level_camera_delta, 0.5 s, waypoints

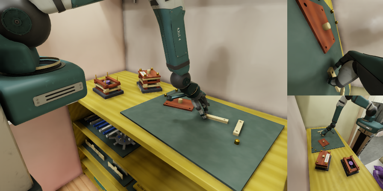R 272 398 654, 43 87 -25, 52 -1 85, 15, tips 15 26 124, 15 67 126, 6 44 75. Base. Camera 424, 0 42 91, 100 1 0

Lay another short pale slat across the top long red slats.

R500500500500500500485t500504500i500490499m500499500 B500500500
